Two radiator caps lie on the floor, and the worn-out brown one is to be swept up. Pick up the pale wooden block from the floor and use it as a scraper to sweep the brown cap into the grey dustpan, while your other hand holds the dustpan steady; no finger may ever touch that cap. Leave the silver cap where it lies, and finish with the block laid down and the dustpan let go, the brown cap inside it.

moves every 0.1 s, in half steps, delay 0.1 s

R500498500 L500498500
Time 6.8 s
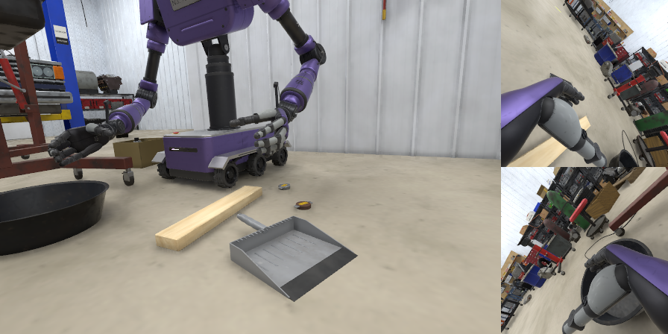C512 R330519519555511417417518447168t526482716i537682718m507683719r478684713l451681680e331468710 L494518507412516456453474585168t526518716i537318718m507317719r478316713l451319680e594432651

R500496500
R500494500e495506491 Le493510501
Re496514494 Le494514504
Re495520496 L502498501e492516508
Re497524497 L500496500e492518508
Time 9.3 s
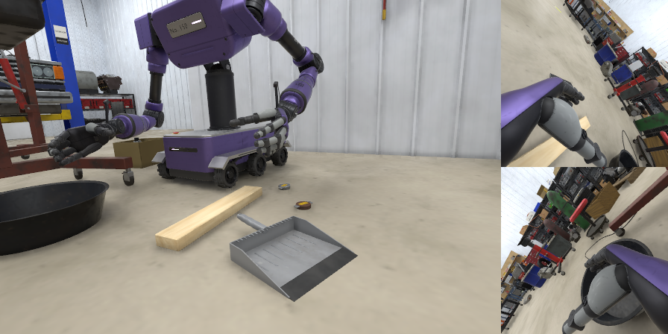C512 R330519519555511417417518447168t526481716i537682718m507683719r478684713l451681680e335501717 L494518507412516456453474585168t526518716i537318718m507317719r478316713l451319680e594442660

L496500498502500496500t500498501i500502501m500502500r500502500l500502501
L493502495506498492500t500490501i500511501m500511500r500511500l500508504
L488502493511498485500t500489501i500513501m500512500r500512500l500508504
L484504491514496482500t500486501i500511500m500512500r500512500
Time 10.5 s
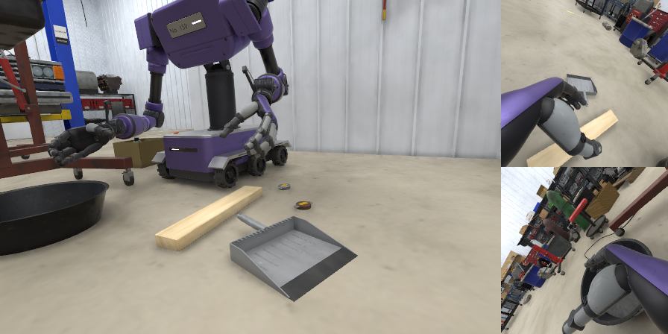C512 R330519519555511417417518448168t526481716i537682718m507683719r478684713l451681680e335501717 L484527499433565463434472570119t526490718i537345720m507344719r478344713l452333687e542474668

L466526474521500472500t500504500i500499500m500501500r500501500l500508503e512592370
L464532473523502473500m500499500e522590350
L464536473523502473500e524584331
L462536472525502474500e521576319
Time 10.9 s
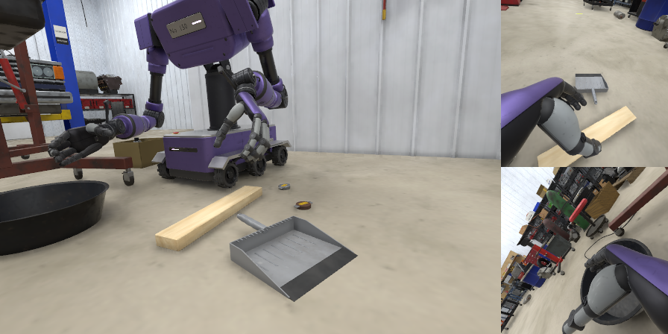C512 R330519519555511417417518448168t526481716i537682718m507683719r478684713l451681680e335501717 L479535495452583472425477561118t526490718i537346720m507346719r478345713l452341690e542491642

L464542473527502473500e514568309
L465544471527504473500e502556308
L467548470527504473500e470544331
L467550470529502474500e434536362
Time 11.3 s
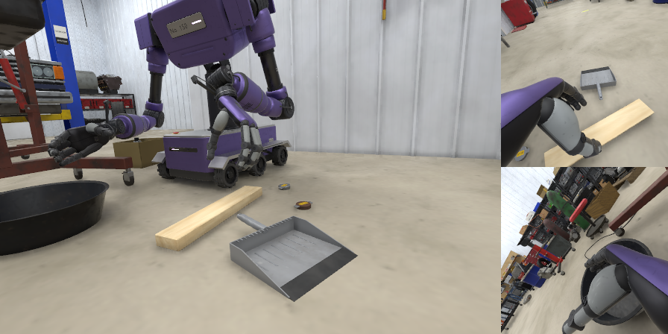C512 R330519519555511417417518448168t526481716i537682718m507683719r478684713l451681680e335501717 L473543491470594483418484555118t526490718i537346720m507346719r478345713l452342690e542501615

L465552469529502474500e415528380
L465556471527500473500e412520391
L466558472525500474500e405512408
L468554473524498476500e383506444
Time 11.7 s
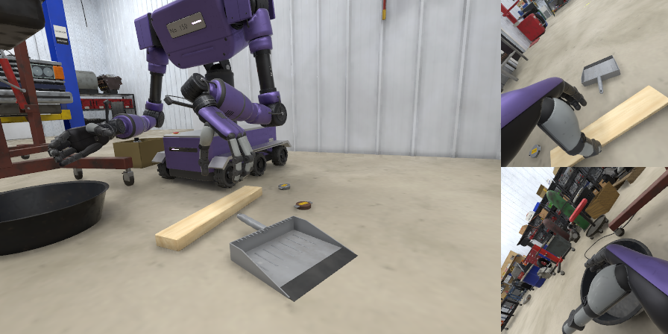C512 R330519519555511417417518448168t526481716i537682718m507683719r478684713l451681680e336501717 L468555486491600502414492551118t526490718i537346720m507346719r478345713l452342690e525507590

L473548477520498478500e375500471
L479534484513500486500e407496487
L488520493504502491500e450496495
L495508496
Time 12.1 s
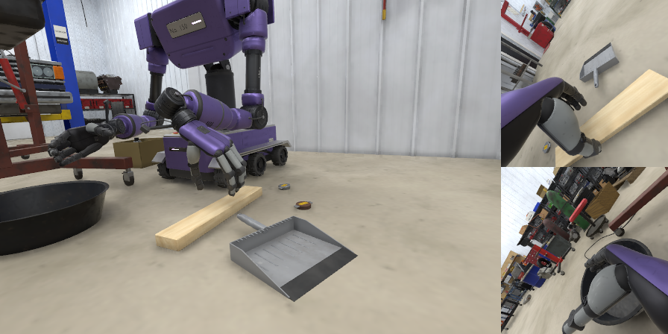C512 R330519519555511417417518448168t526481716i537682718m507683719r478684713l451681680e336501717 L463566483508598519412498547118t526490718i537346720m507346719r478345713l452342690e501507581

L498502499
hold
hold
hold
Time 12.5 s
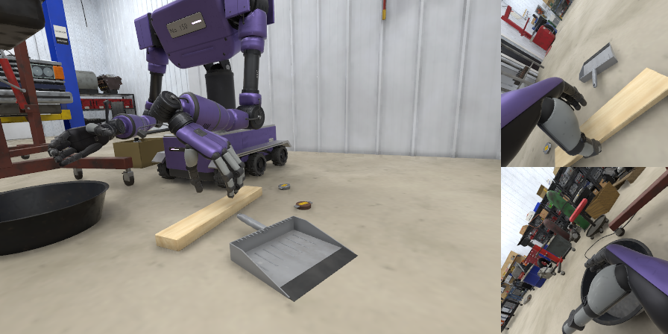C512 R330519519555511417417518447168t526481716i537682718m507683719r478684713l451681680e335501717 L463567482510598519412500548118t526490718i537346720m507346719r478345713l452342690e499507581

hold
hold
L500496500
hold
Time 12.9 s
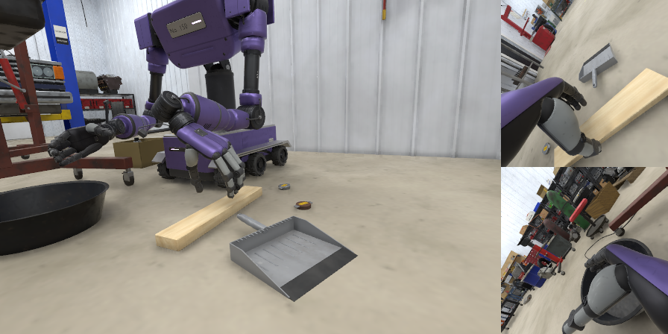C512 R330519519555511417417518447168t526481716i537682718m507683719r478684713l451681680e335501717 L463567482510598518412500548118t526490718i537346720m507346719r478345713l452342690e499507582

hold
hold
L502510501e500500491
L503524503e507500490
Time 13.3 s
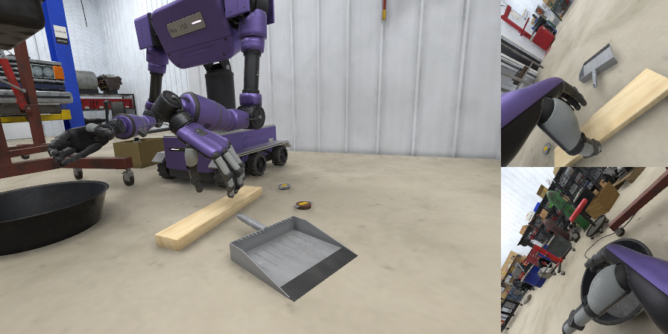C512 R330519519555511417417518447168t526481716i537682718m507683719r478684713l451681680e335501717 L463567482510598518412500548118t526490718i537346720m507346719r478345713l452342690e500507581

L503542508e506500496
L502552510e504500502
L503552508499498502500e510502493
L504542506e510502491
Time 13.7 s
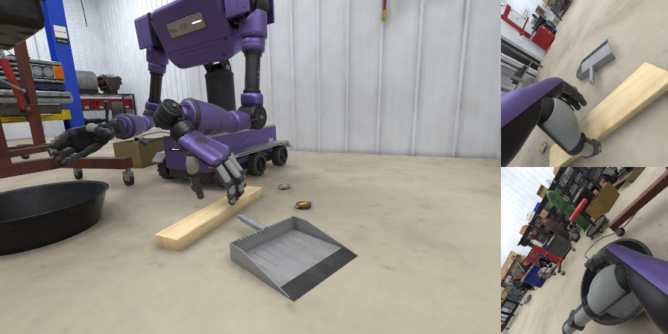C512 R330519519555511417417518447168t526481716i537682718m507683719r478684713l451681680e335501717 L463577483510598519412500548118t526490718i537346720m507346719r478345713l452342690e502507581

L503532503
L500528500
L500524500
L502520501
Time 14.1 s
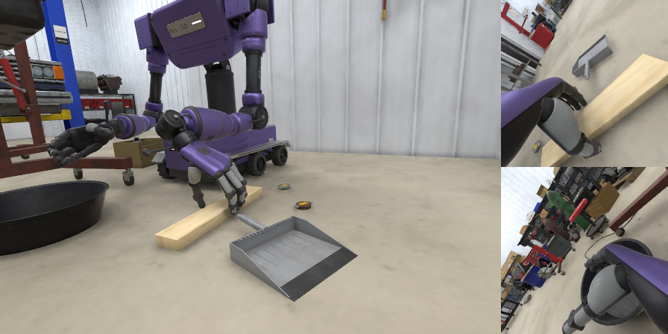C512 R330519519555511417417518447168t526481716i537682718m507683719r478684713l451681680e335501717 L463585484510598518412500548118t526490718i537346720m507346719r478345713l452342690e503507581

hold
hold
hold
Lt500497500i500503500m500504500r500504500l500507501
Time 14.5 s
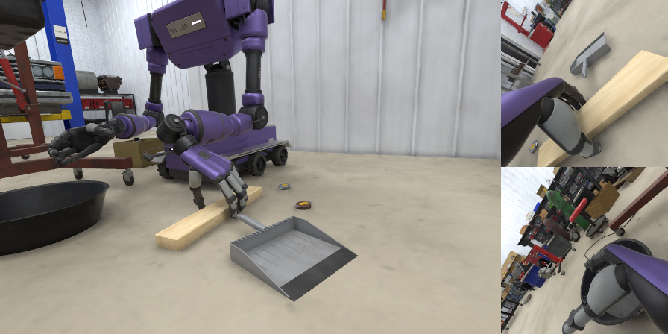C512 R330519519555511417417518447168t526481716i537682718m507683719r478684713l451681680e335501717 L463587484510598518412500548118t526490718i537346720m507346719r478345713l452342690e503507582

L500500500t500496500i500504500m500505500r500505500
Li500504500m500505500r500505500l500506500
Lt500496500i500504500m500505500r500505500l500504500
Li500504500m500505500r500505500l500505500
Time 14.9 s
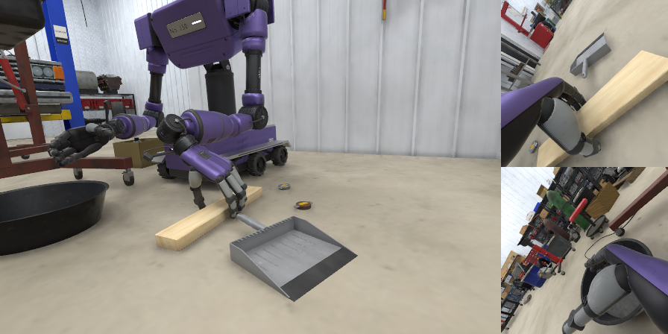C512 R330519519555511417417518447168t526481716i537682718m507683719r478684713l451681680e335501717 L463587484509598518412500548110t527487718i537350720m507351719r478350713l452349691e503507582

Lt500497500i500504500m500505500r500505500l500505500
Lt500496500i500504500m500505500r500505500l500504500
Lt500496500i500504500m500505500r500505500l500504500
Lt500496500i500504500m500505500r500505500l500505500
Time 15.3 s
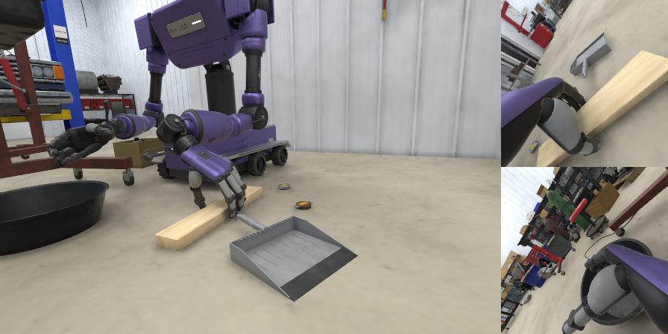C512 R330519519555511417417518447168t526481716i537682718m507683719r478684713l451681680e335501717 L463587484509598518412500548101t527483718i537355720m507357719r478356713l452356691e503507582

Lt500496500i500505500m500505500r500505500
Lt500496500i500505500m499500500r500505500l500504500
L499498502t500496500i500505500m500499500r500499500l500505500
Lt500496500i500501500
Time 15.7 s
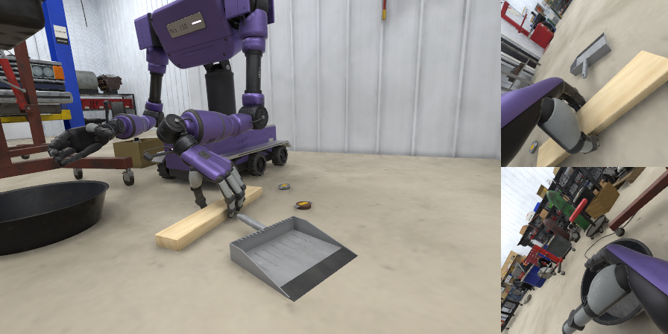C512 R330519519555511417417518447168t526481716i537682718m507683719r478684713l451681680e335501717 L464587484510598518412500548090t527477718i537361720m507360720r478361713l452362691e503507582

Lt500495500r500499500l500505500
Lt500495500l500505500
Lt500495500l500505500
Lt500494499i500504499m500503499r500501500l500494500
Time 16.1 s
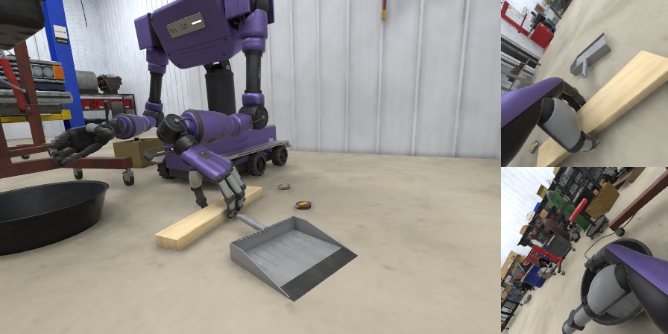C512 R330519519555511417417518447168t526481716i537682718m507683719r478684713l451681680e335501717 L463587484509598518412500548087t527473718i537360720m507359720r478360713l452368691e503507582

Lt501480497i500512499m500507499r500503500
Lt502467494i499519498m500510498r500505499
Lt502464493i499520497m500511498r500506499
Lt502463493i499522497m500512498l500501500
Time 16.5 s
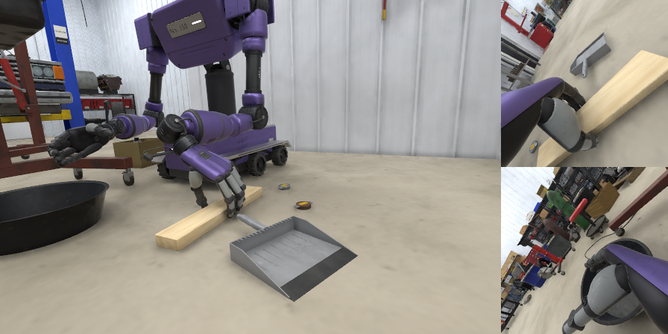C512 R330519519555511417417518447168t526481716i537682718m507683719r478684713l451681680e335501717 L463587484510598518412500548083t527470718i537361719m507361719r478360713l452362691e503507582

Ll500502500
hold
hold
L500488500
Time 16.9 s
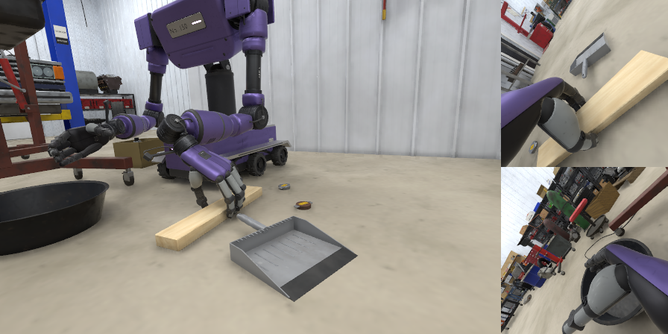C512 R330519519555511417417518447168t526481716i537682718m507683719r478684713l451681680e335501717 L463587484509598518412500548083t527470718i536362719m507361719r478361713l452364691e503507582

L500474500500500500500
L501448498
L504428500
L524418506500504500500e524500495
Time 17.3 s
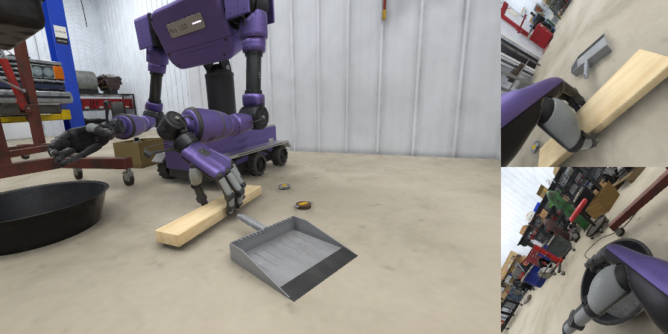C512 R330519519555510417417518447168t526481716i537682718m507683719r478684713l451681680e335501717 L464583484509598518412499548083t528470718i536362719m507361719r478362713l452364691e504508583

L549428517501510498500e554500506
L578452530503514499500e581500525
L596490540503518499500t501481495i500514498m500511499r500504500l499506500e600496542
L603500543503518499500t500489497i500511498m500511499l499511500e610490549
